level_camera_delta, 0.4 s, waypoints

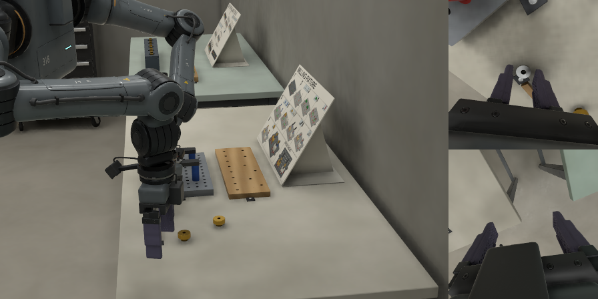R -132 594 1098, 0 100 0, -14 0 -99, 94. L -186 773 1613, -10 99 -13, 82 1 -58, 33. Base. Camera 793, -1 35 93, 100 2 0

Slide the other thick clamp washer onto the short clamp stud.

R500500500 L500506500500500500467 B500500500
